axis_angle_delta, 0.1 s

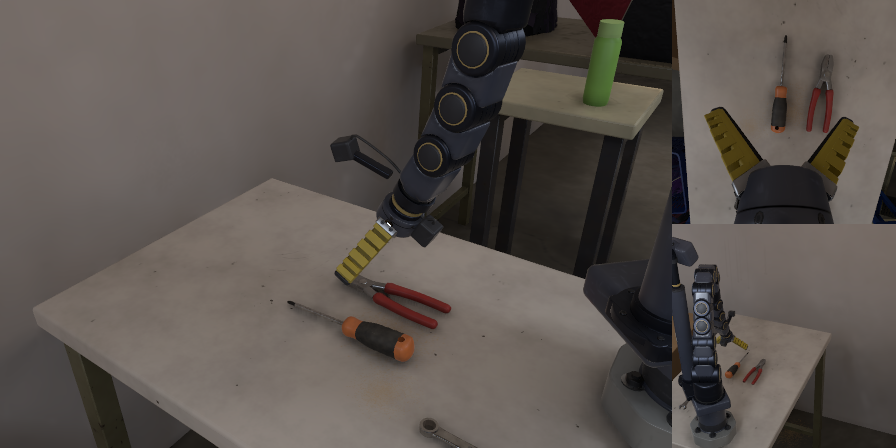R 184 316 140, 34 33 -88, 71 -71 0, 88. Camera -398 450 526, 86 -13 -50, -16 -99 -1

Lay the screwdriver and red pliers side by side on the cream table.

position: 0.0 -0.1 1.6; rotation: -0.86 0.51 -0.04 0.2; gripper: 8.8
